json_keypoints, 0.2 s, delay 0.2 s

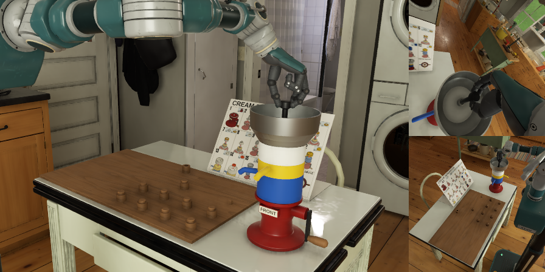R 414 -581 1141, 0 -2 -100, 65 -76 1, 18, tips 15 29 123, 25 62 125, 6 62 124, -10 43 56, -22 41 51. Camera -517 -962 1329, 80 53 -27, 56 -83 2
{"arm": {"points": [414.1, -579.1, 1260.9, 401.3, -566.9, 1140.7, 426.0, -596.1, 1141.2], "thumb": [15.0, 28.9, 123.3], "index": [24.8, 62.3, 125.3], "middle": [6.5, 62.1, 124.1], "ring": [-9.9, 42.7, 56.0], "little": [-21.5, 41.4, 50.7]}}

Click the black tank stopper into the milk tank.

{"arm": {"points": [416.9, -581.3, 1265.3, 406.3, -573.9, 1145.4, 421.5, -591.8, 1145.3], "thumb": [19.5, 65.0, 106.9], "index": [20.7, 42.0, 117.6], "middle": [5.3, 44.4, 116.4], "ring": [-10.0, 42.8, 55.8], "little": [-21.1, 41.5, 50.5]}}
